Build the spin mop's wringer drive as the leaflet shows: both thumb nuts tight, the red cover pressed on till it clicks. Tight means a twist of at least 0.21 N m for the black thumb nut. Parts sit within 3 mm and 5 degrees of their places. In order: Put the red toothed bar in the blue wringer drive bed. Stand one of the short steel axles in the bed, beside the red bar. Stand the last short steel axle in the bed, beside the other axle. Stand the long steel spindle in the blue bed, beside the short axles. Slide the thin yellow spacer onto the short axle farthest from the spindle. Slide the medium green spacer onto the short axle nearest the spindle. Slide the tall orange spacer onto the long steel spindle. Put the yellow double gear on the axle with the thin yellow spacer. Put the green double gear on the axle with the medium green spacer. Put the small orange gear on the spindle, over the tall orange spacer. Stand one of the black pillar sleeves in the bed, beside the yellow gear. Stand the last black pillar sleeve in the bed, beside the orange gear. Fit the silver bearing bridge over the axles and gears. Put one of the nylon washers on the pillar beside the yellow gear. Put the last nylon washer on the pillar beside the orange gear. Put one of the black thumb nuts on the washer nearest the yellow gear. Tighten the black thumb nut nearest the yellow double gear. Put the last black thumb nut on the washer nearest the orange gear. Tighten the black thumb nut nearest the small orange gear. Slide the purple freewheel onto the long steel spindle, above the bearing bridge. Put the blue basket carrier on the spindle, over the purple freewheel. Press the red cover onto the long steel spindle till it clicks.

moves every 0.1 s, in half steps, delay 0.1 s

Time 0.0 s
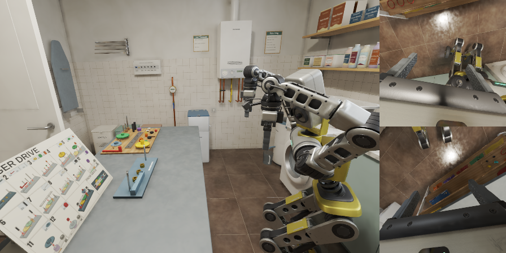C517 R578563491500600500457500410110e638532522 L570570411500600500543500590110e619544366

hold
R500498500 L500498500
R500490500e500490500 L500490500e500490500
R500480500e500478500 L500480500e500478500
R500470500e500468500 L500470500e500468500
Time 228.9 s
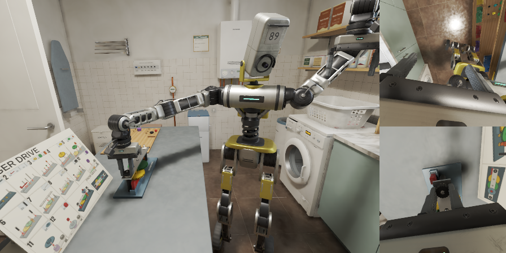C517 R432601414500600500400500508026e470550476 L640511417500600500409500541110e683485467

R500500500500612500500
R500500500500612500500
R500500500500612500500
R500500500500610500500
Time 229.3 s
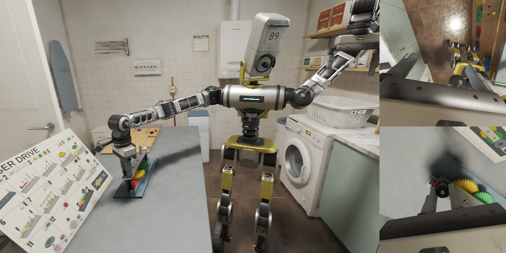C517 R432601414500600500439500579026e470550476 L640511417500600500409500541110e683485467

R500500500502610499500
R500500500502612499500
R500500500500612500500
R500500500501610502500
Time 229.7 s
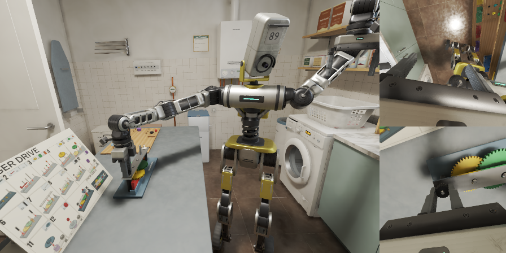C517 R432601414500600500516500599026e470551476 L640511417500600500409500541110e683485467

R500500500502610499500
R500500500500612500500
R500500500500612500500e502510496
R500500500502612499500
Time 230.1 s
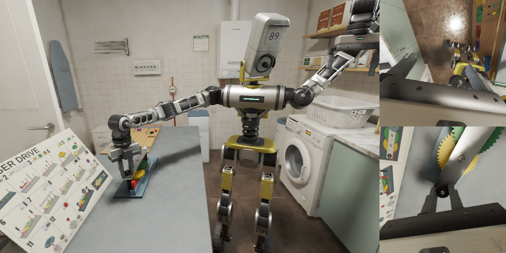C517 R432601414500600500583500555026e470552476 L640511417500600500409500541110e683485467

R500500500502610499500
R500500500502602499500
R500500500500566500500
hold
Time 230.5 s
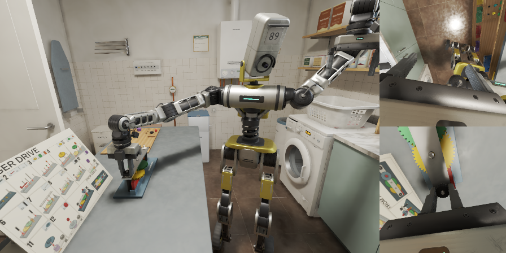C517 R432601414500600500598500483026e471553475 L640511417500600500409500541110e683485467

R500500500500504500500
hold
R500500500500500500510
hold
hold
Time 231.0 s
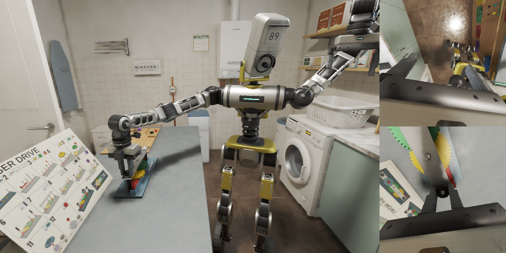C517 R432601414500600500598500478036e471553475 L640511417500600500409500541110e683485467

hold
R500500500500492500500
R500500500500456500500
R500500500500416500500
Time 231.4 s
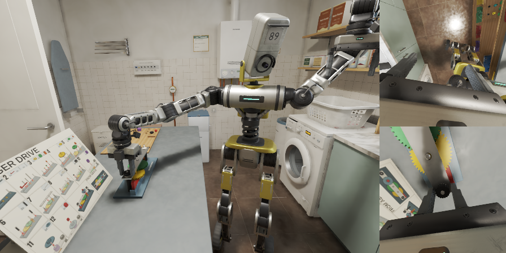C517 R432602414500600500599500484036e471553475 L640511417500600500409500541110e683485467

R500500500500396500500
R500500500500392500500
R498500501500390500500
R500500500500390500500
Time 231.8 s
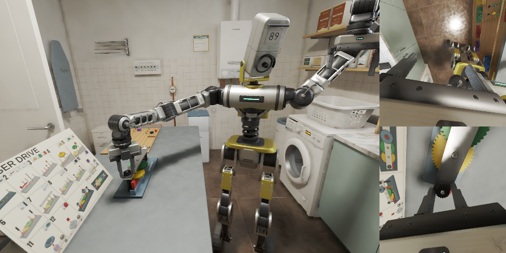C517 R432602414500600500583500556036e470552475 L640511417500600500409500541110e683485467

R500500500500392500500
R502498499500392500500
R500498500500392500500
R500500500500390500500
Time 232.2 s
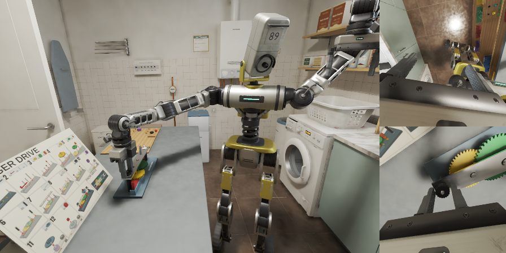C517 R432601414500600500516500599036e470551476 L640511417500600500409500541110e683485467

R500502500500390500500
R500500500500392500500
R500500500500392500500
R500500500500392500500
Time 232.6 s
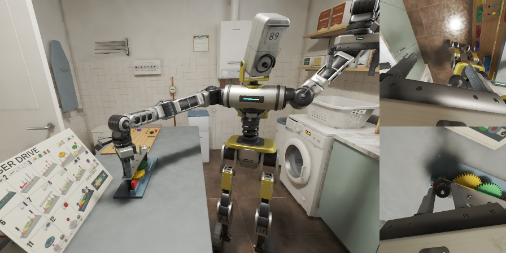C517 R432601414500600500440500580036e470550476 L640511417500600500409500541110e683485467

R500500500499392498500
R500500500499392498500
R498500501500392500500
R500500500500390500500
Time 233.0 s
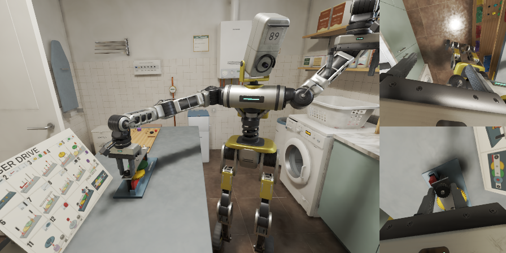C517 R432602414500600500401500512036e469550476 L640511417500600500409500541110e683485467

R500500500500390500500
R500500500500392500500
R500500500500392500500
R500498500500392500500
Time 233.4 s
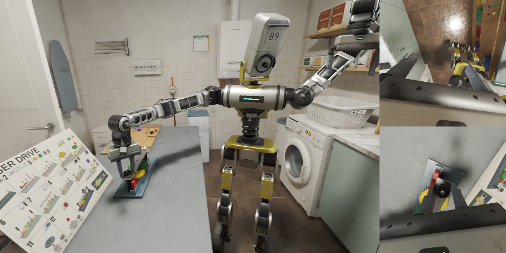C517 R432602414500600500423500437036e469549476 L640511417500600500409500541110e683485467

R500500500500392500500
R500500500499392498500
R500500500499392498500
R499500498500398500500
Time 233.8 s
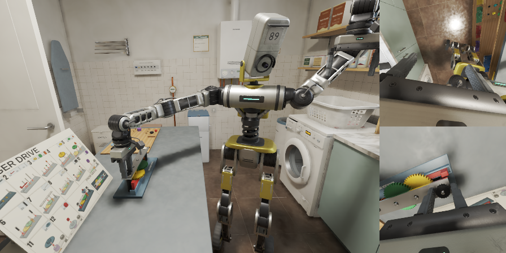C517 R432601414500600500492500400036e469548476 L640511417500600500409500541110e683485467

R500500500500436500500
R502500499500476500500
hold
hold
